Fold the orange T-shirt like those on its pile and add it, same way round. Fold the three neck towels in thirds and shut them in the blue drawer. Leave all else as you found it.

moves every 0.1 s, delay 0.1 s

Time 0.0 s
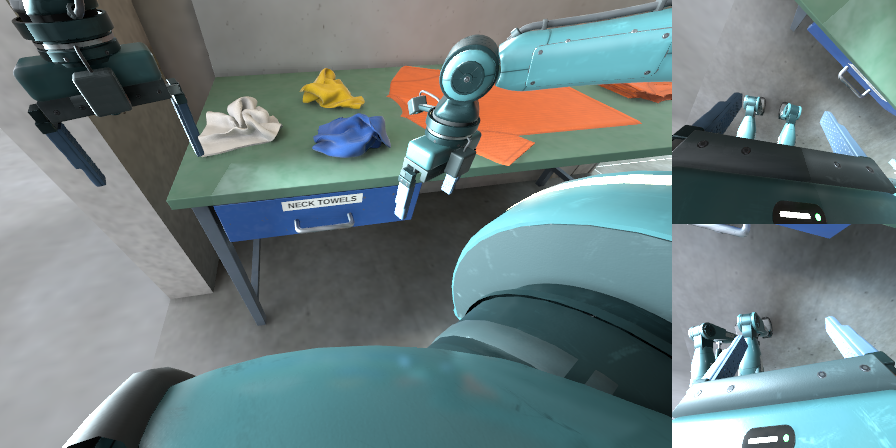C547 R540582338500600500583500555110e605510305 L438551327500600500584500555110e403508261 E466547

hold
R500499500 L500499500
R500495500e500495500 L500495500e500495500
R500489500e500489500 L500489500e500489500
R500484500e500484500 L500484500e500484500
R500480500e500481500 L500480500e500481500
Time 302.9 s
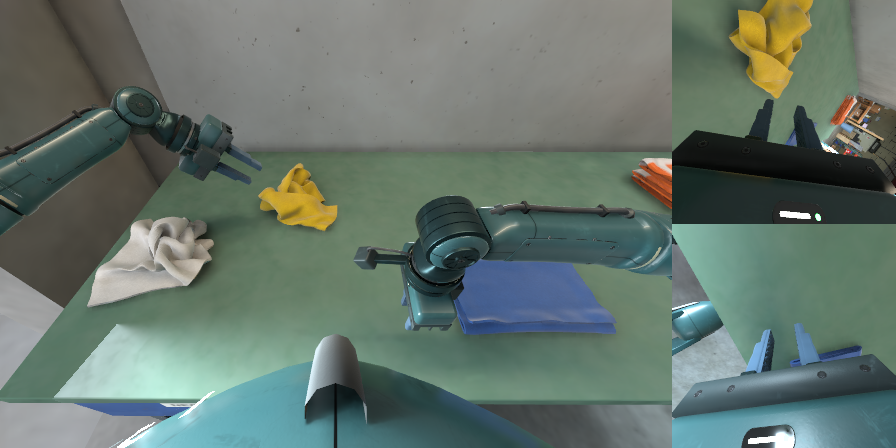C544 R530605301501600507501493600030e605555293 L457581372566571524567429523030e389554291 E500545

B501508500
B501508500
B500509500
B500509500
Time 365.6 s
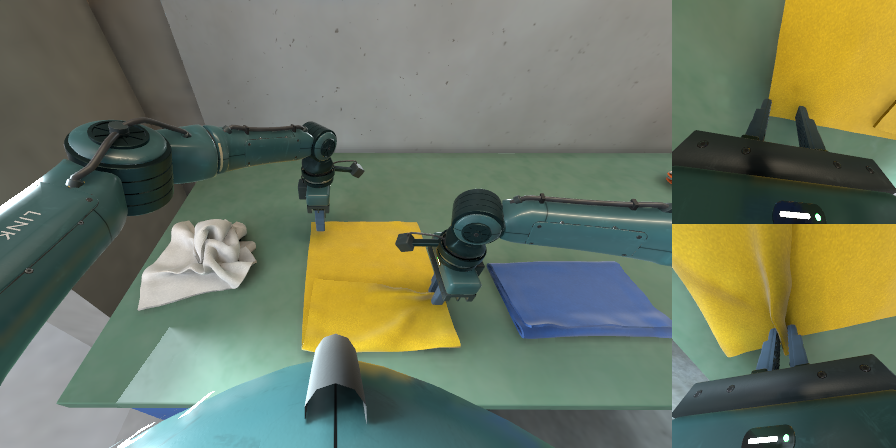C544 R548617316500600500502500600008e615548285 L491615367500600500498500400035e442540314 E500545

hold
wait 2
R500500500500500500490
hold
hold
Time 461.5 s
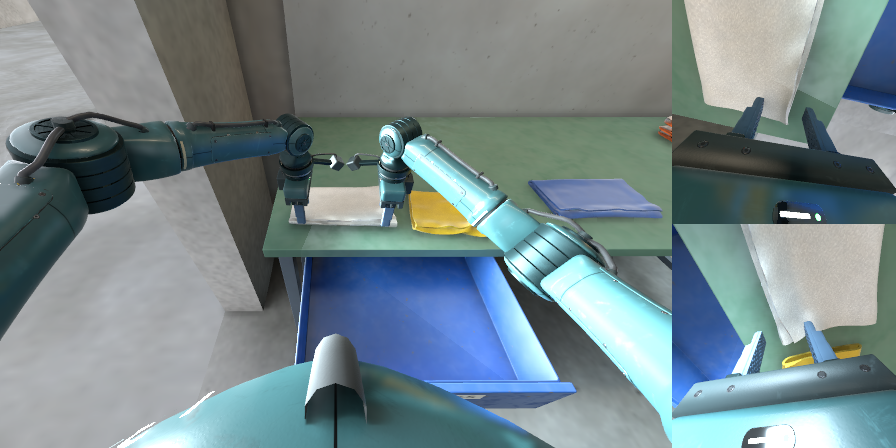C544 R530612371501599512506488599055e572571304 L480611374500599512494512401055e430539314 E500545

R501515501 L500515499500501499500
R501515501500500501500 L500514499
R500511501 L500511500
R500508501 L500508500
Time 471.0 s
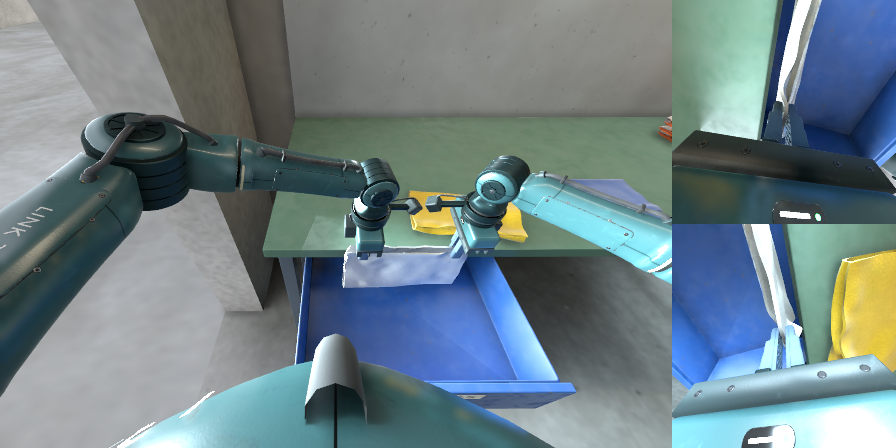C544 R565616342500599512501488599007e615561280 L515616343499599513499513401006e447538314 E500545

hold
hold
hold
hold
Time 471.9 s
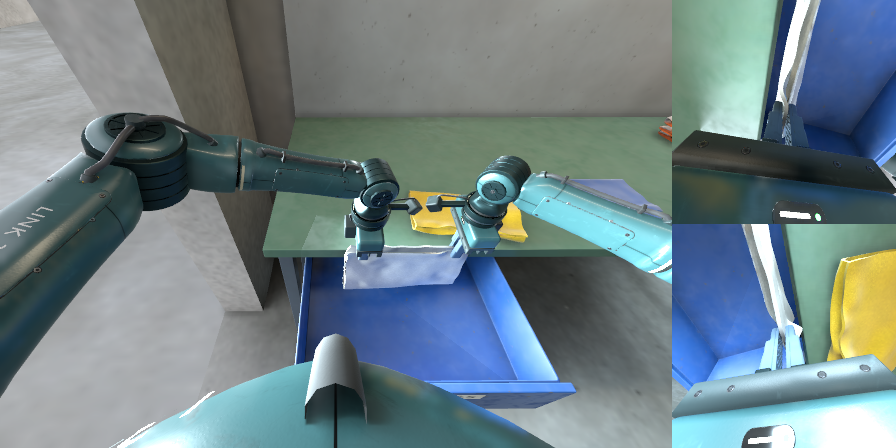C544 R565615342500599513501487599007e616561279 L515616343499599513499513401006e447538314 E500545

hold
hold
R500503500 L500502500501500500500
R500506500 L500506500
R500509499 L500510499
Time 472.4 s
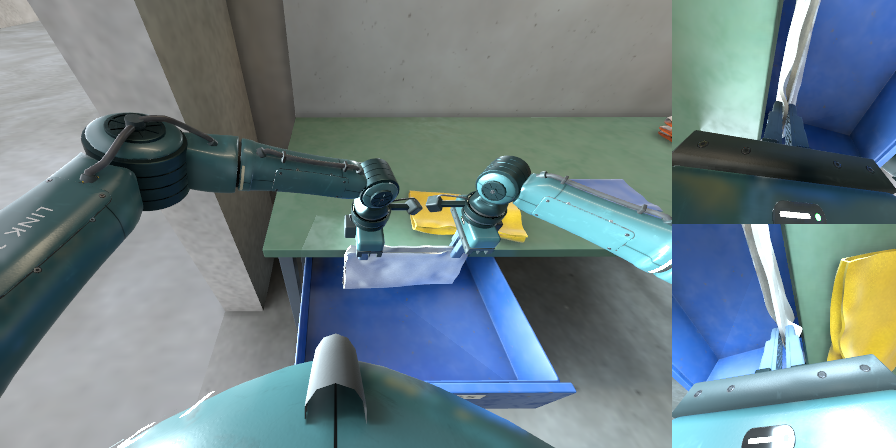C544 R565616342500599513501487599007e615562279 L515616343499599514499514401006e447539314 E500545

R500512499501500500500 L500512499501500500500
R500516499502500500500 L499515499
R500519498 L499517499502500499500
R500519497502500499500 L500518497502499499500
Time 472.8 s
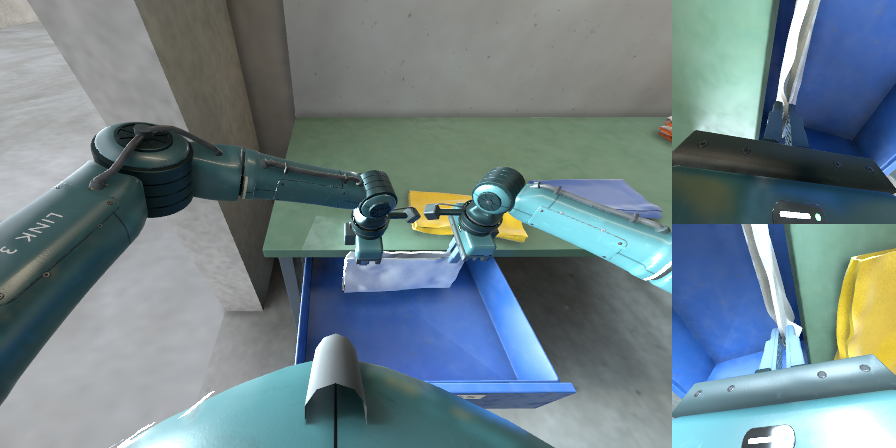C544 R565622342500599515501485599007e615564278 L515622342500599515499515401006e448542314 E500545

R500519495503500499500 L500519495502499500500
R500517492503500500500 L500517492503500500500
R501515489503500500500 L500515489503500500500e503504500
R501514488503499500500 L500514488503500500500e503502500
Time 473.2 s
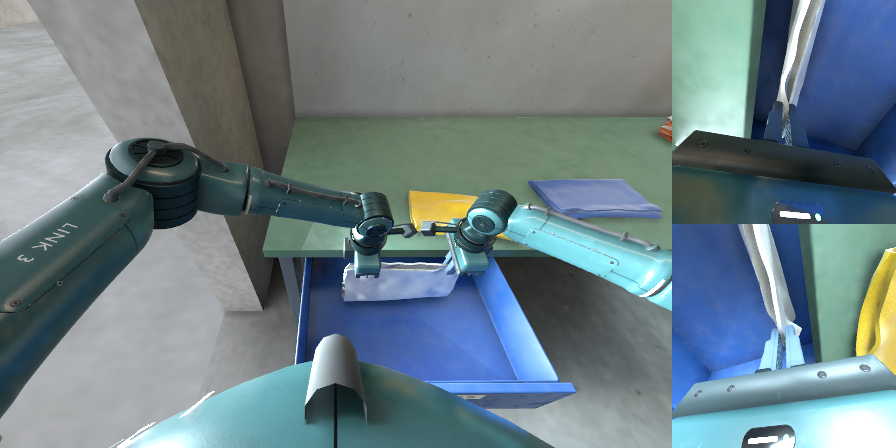C544 R565630339500598518501482598007e617567275 L515630340500598519499519402006e448546314 E500545

R500514487503499500500 L500514487503500500500
R500513487 L500513486
R500513486502500500500 L500513486501500500500
R501514486 L500513486502500500500
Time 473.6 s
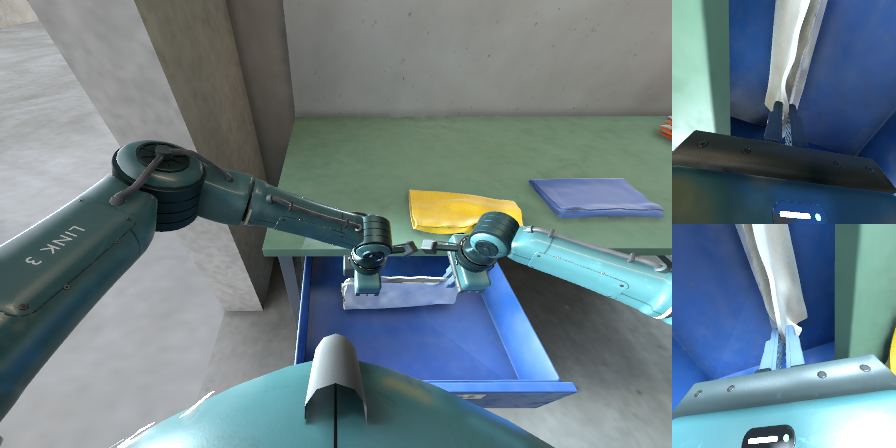C544 R565634334500598521500479598007e618567271 L515634335500598522499522402006e449546314 E500545

R501513485501500500500 L500513485
R500512485502500500500 L500513485501500500500
R500512485 L500512485501500500500
R501513486501500499500 L500512485501500500500
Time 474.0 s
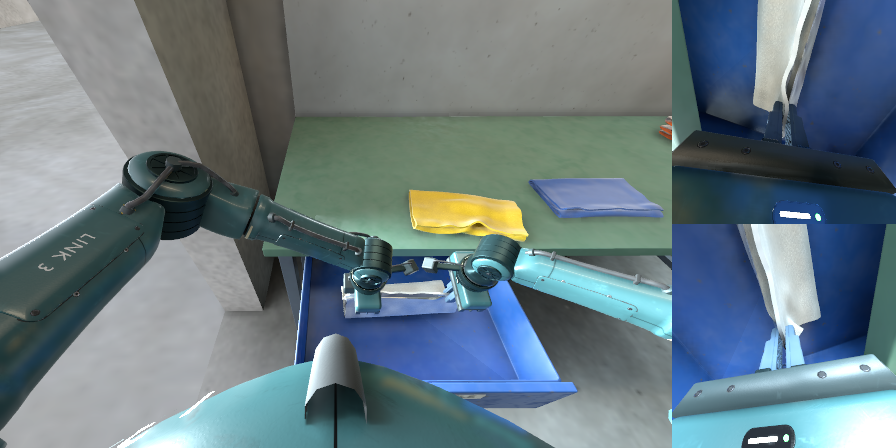C544 R565641327500597523501477597007e620568266 L515641328500597524499524403006e450550313 E500545

R501513485 L500513485501500500500
R500512485 L500513486
R500513485 L500512484e505505498
R501513485 L500512484
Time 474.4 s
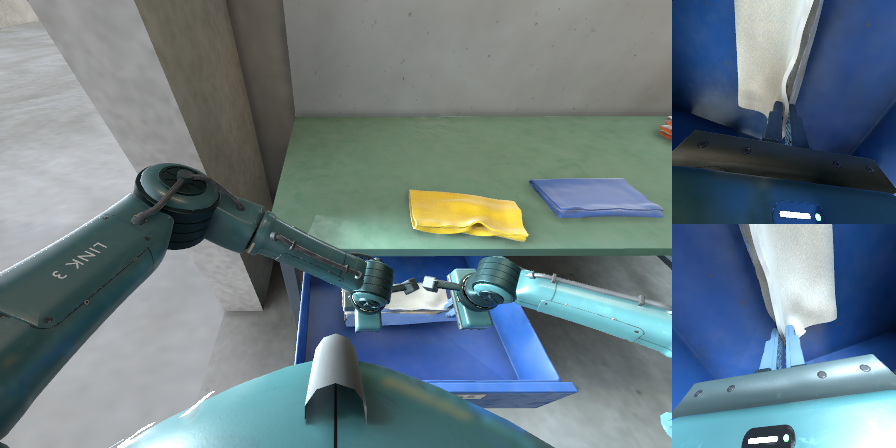C544 R565646321501597524501476597007e621569264 L515646322500597524499524403006e451553312 E500545

R501512484 L500512485
R500511485 L500511486
R500509488499500500500 L499509488499500500500
R500507489498500500500 L499507489498500500500
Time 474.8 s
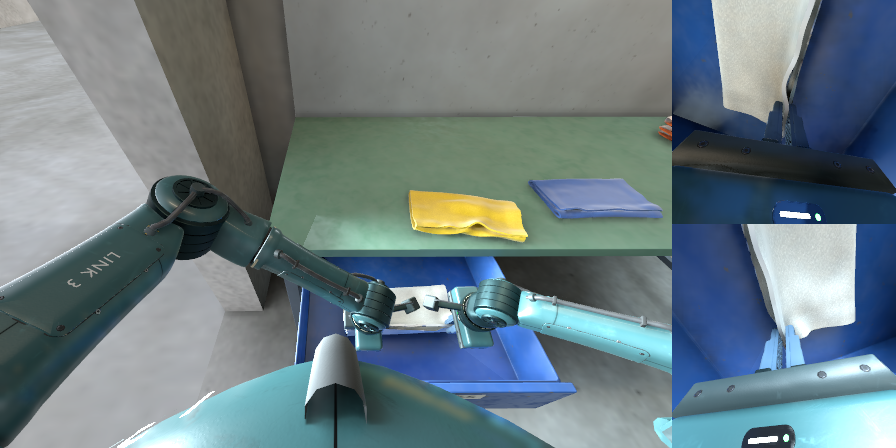C544 R565652314500597523501477597007e622571260 L515652315500597524499524403006e453558311 E500545

R500506491 L500506491498500500500
R500505493499500500500 L500505493
R501503495 L500503495499500501500
R501501498499500500500
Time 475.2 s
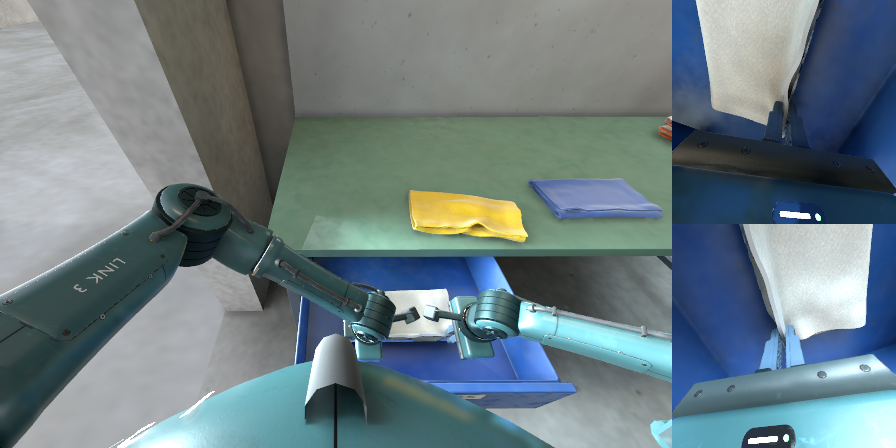C544 R565654310500598521501479598007e622571259 L515654311500598522499522402006e453559311 E500545

hold
R500500500
hold
hold
hold
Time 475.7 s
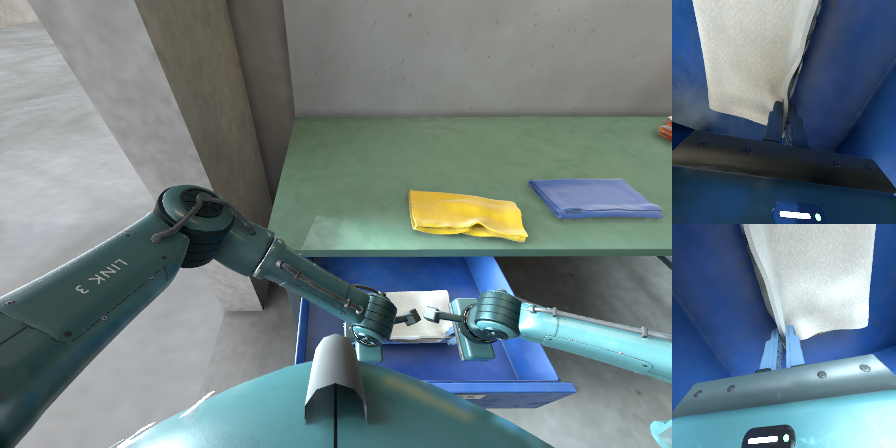C544 R565654310500598521501479598007e622571259 L515654311500598522499522402006e453559311 E500545

R500500499498500500513 L500500499498500499514
R500500498496500500500 L500500497495500499500
R500500497493500500500 L499501495492500500500
R499500495491500500506 L499500494491500500506
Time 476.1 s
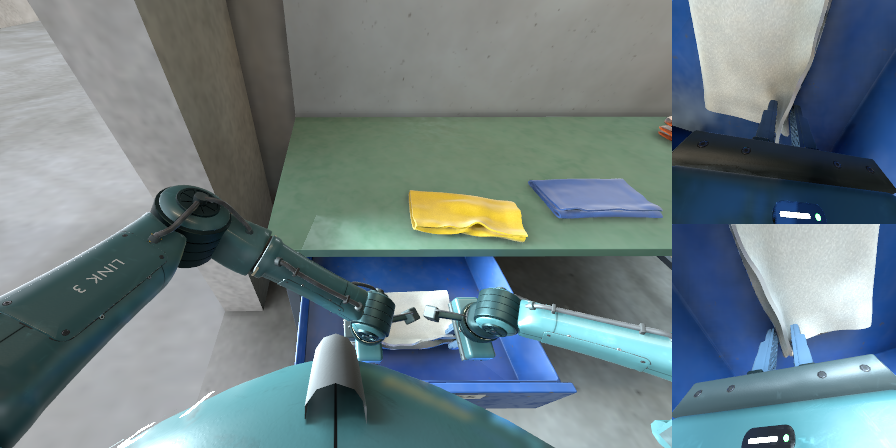C544 R565654309500599516501483599020e622571260 L515654310501599517499517401020e452559311 E500545

R499500494491500500500 L500500494490500500500
R500500493491500500500 L501500493490500500500
R500500493490500500500 L500500493490500500500
R499499493490500500500 L500499493490500500500
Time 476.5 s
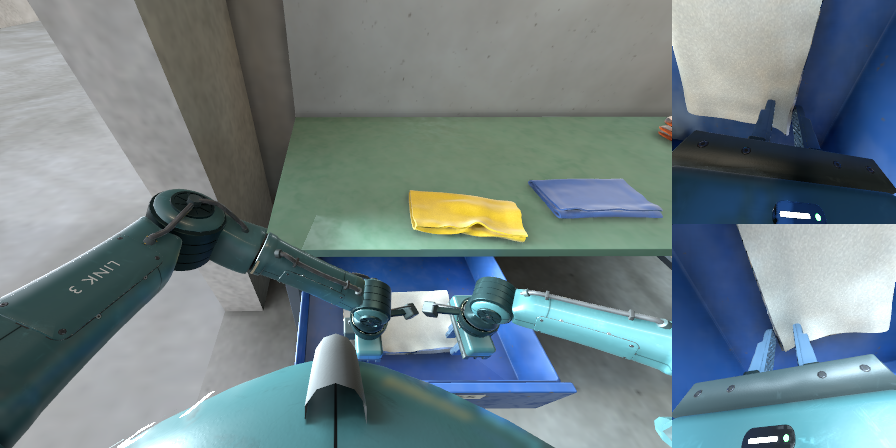C544 R565655307500600502501498600026e620572262 L515654307500600502499502400025e451561311 E500545

R499498493490500500500 L500499493490500500500
R500499493490500500500 L500499493490500500500
R500499492490500500500 L500499492490500500500
R500498491490500500500 L500498491491500500500e499502499
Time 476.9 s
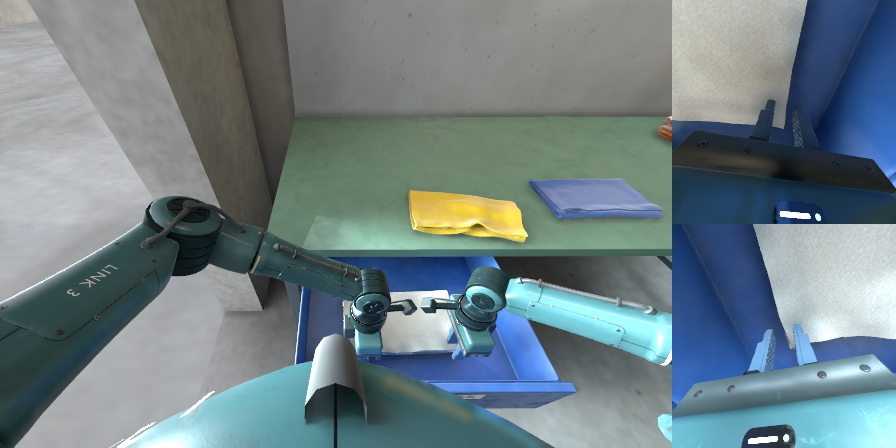C544 R565654303500599485501515599026e618573266 L515654303500599485499485401025e449564310 E500545

R500495493492500500500 L500495493493500500500
R500493496495500500500 L500493496495500500500
R500490498 L500490498
R500487499500500500500 L500487499500500500500
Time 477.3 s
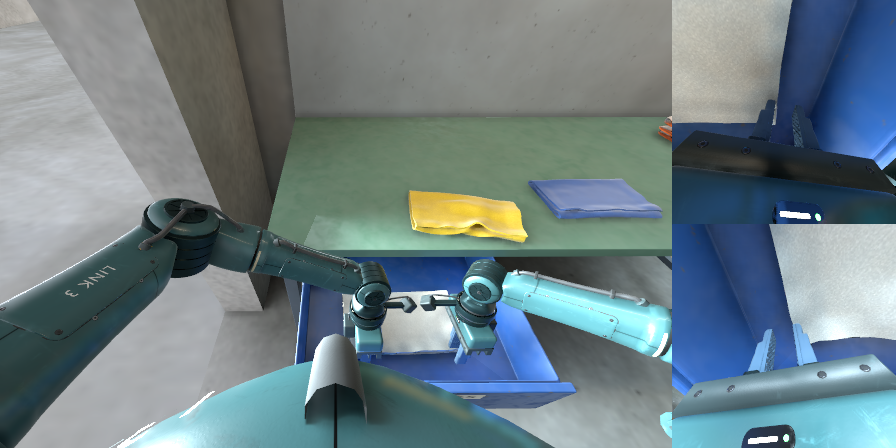C544 R565651301500597477501523597026e618572267 L515651301500597477499477403025e448563310 E500545

R500486500502500500500 L499486500502500500500
R500486501 L499486501
R500484502502500500500 L500484502502500500500
R499482503503500500500 L500482503503500500500
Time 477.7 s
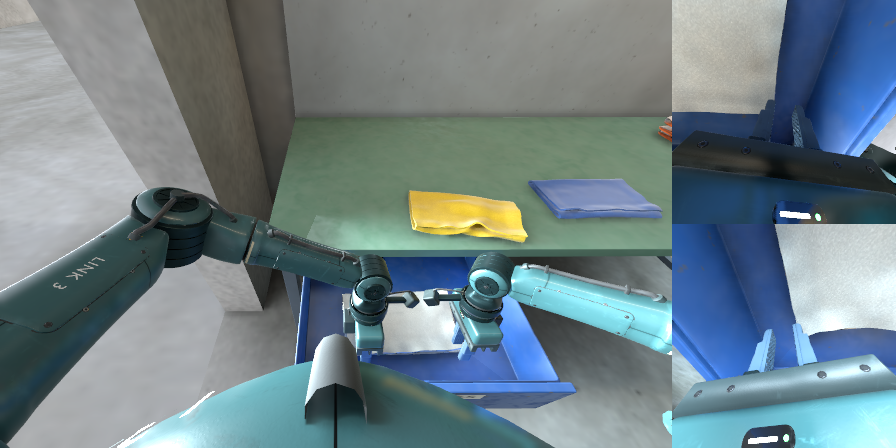C544 R565645301500598480501520598026e620569266 L515645301500598480499480402025e446559311 E500545

R498477505504500500500 L499476505504500500500
R496470508505500500507 L498470508505500500507e495476505
R495468510506500500500 L496468511506500500500e494473505
R493468512506500500500 L495468513506500500500e492475504
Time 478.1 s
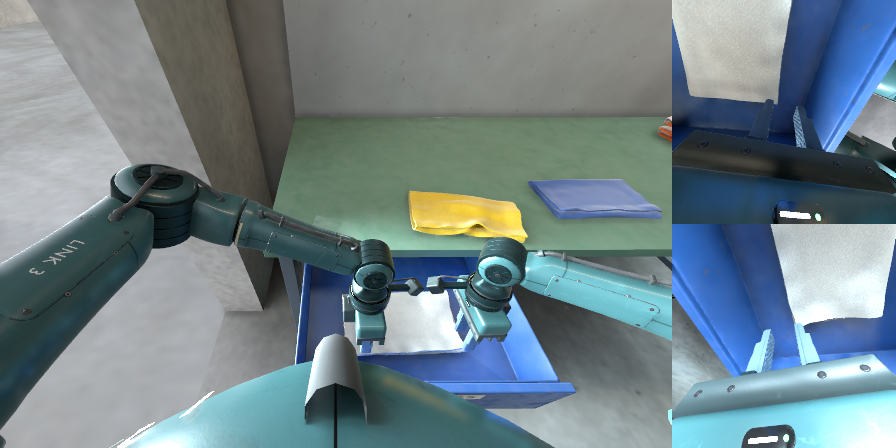C544 R563633304500599488501512599033e622565266 L514633305501599487499487401032e444550314 E500545

R490469513506501500500 L492470514506500500500e489476503
R487470515506501500507 L489471515506501500508
R483474514505501500500e493496515 L485474516505501500500
R479477514505502500500 L480477517505501501500
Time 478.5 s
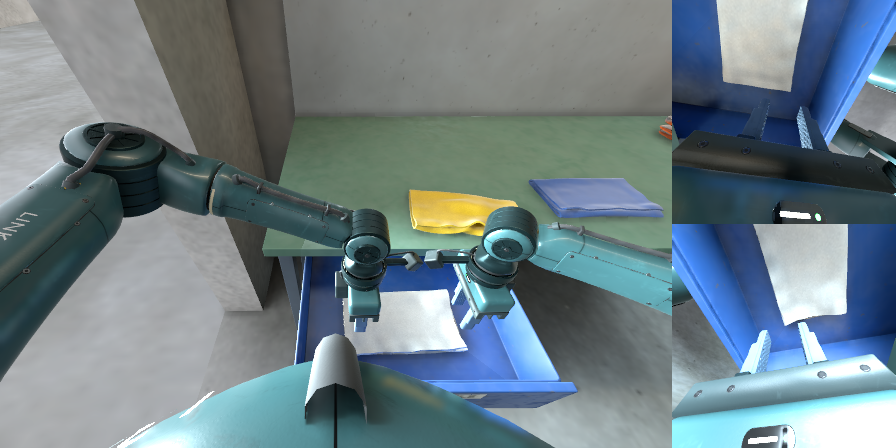C544 R559620310500600496502504600040e621563269 L510620310501600495498495400040e440541314 E500545

R476481514505502500500 L476481517505502501500
R474483514504501500508 L475483517505502500507
R473484514504501500500 L474484518504502500500
R473486514505502500500 L473487518504502500500
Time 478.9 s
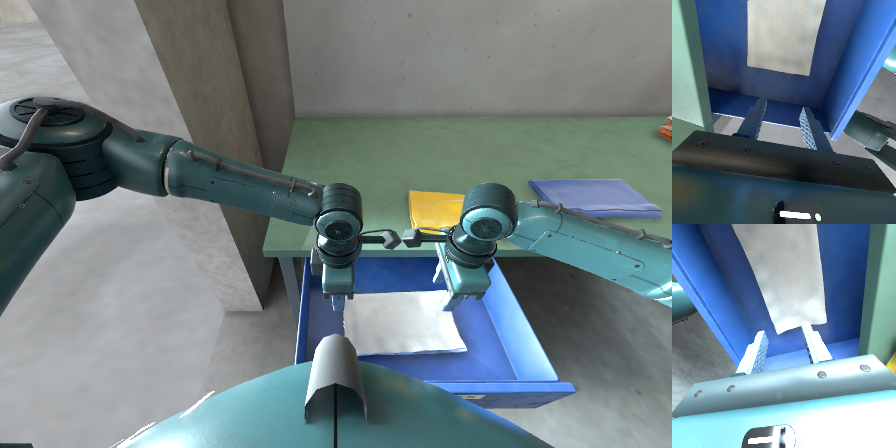C544 R547612317501600503504497600048e613564280 L498612319501600503495503400047e427533313 E500545

R473488514505502500500 L472489518504502500500
R473490515504502500500 L472490517504502500500
R474492514503502500500 L474492517503501500500
R477494512 L478494515502501500500
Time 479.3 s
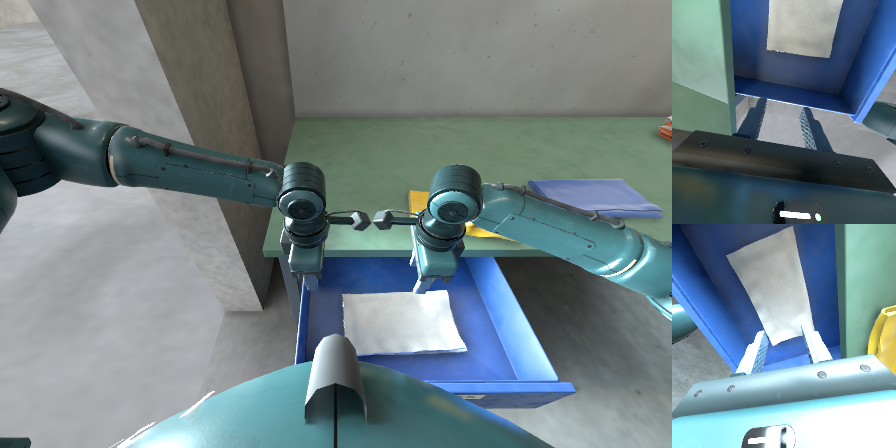C544 R536607323501600510508490599048e604566290 L487607327501600509493509401047e415530309 E500545

R481496509502501500500 L482496512502501500500e487495494
R484497508502501500507 L484497509502501500508
R488499506 L488498507501501500500
R492500504501501500500 L492500505501501500500
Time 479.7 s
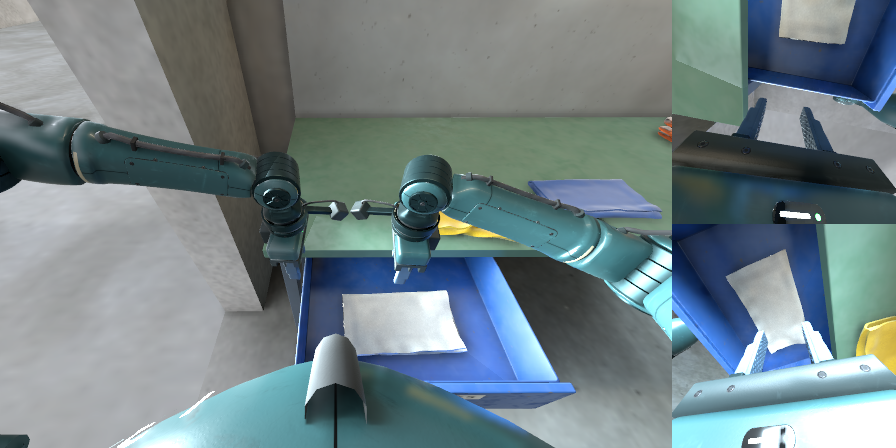C544 R528606327501599511509489599055e597566295 L480606331502599511491511401055e409529307 E500545

R496500502 L496500503
hold
hold
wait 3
B501499500
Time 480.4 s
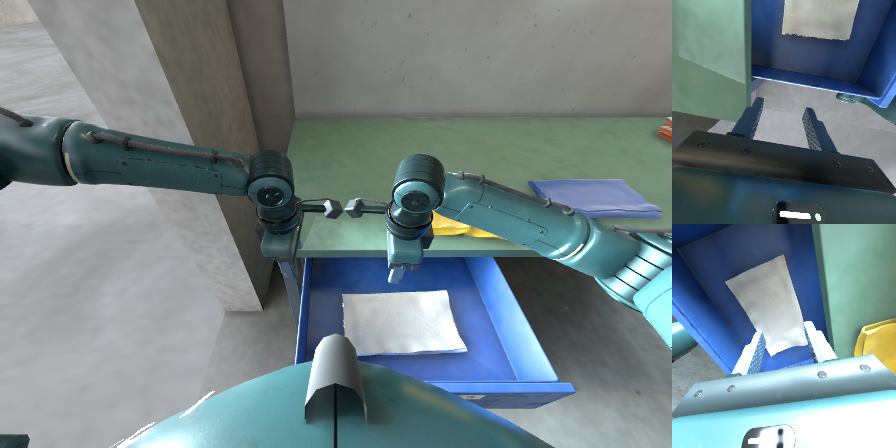C544 R527606327501599512510488599055e596566295 L479606332502599512491512401055e409529307 E500545

B501496500
B500493500
B499489500
B500485500
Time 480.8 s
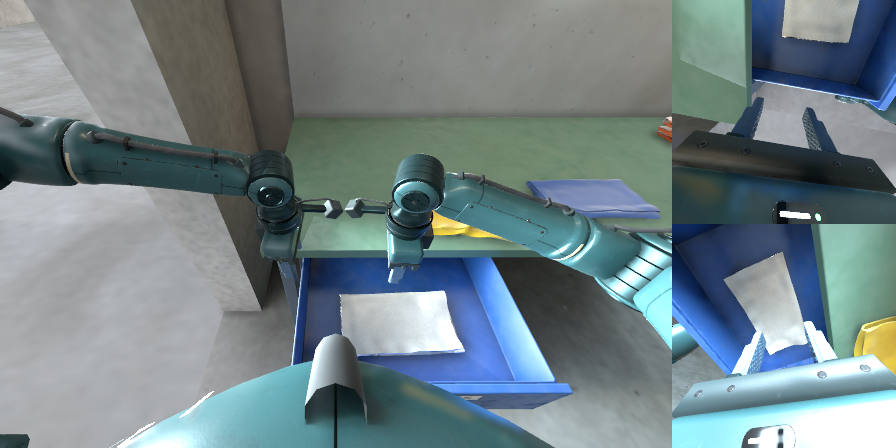C544 R527606327501599512510488599055e596567295 L479606332502599512491512401055e409529307 E500545

B500481501
B500478501
B500475500
B500472500
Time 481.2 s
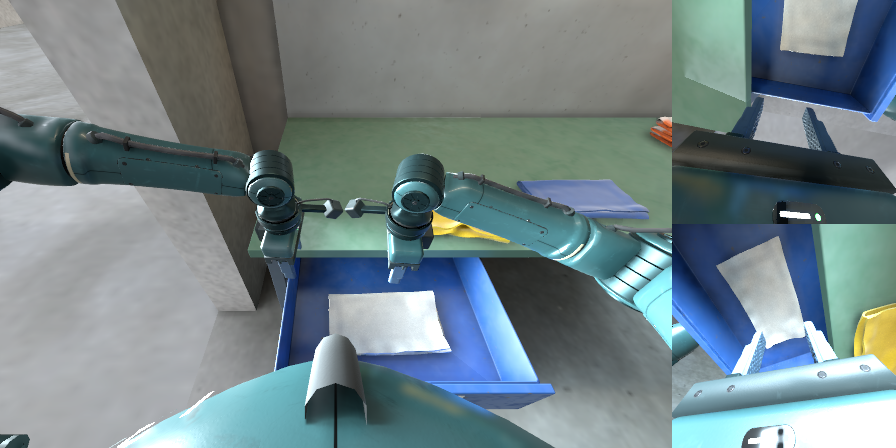C544 R527606327501599512510488599055e595567295 L479606332502599512491512401055e407529307 E500545

B500470501
B500467501
B500466500
B500464500
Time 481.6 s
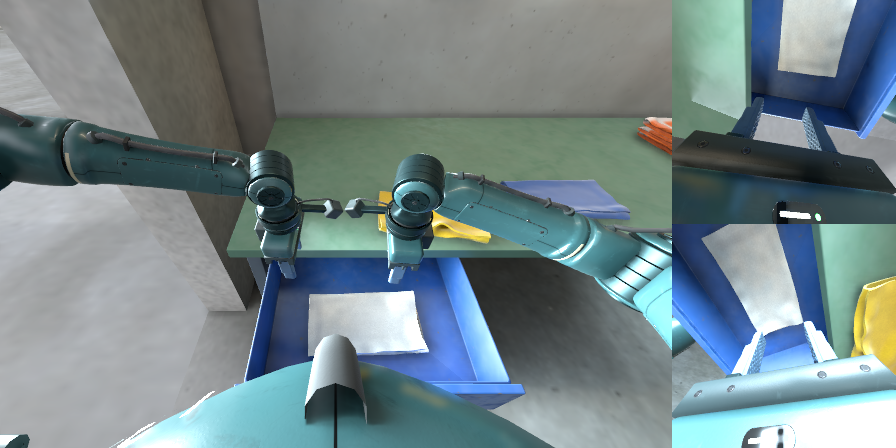C544 R527606327501599512510488599055e596567295 L479606332502599512491512401055e409529307 E500545

B500463501
B500461501
B500461501
B500462501
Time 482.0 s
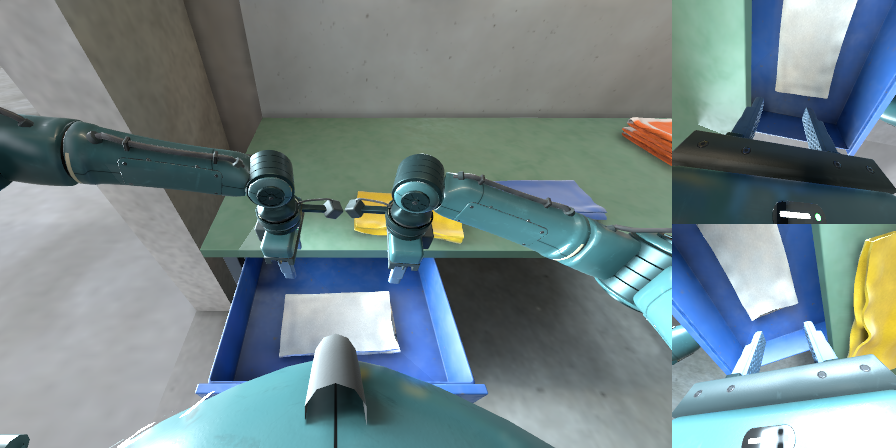C544 R527606327501599512510488599055e596567295 L479606332502599512491512401055e408529307 E500545

B500462501
B500464500
B500465500
B500466501
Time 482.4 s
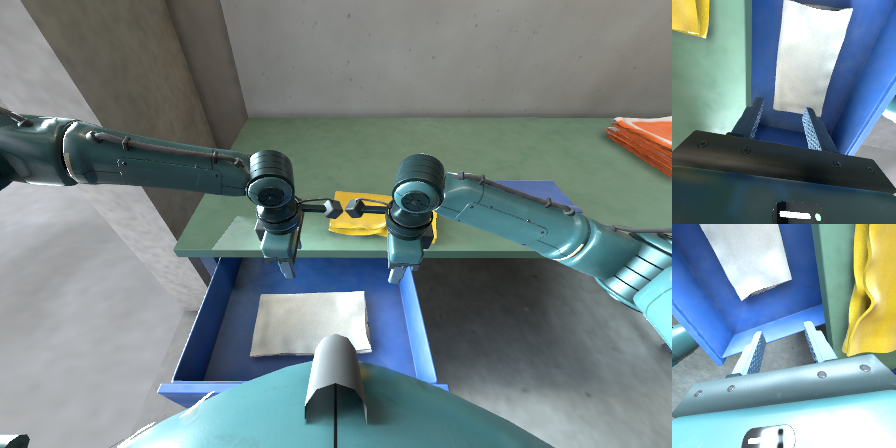C544 R527606327501599512510488599055e596567295 L479606332502599512491512401055e409529307 E500545

B500467501
B500469501
B500473500
B500476500
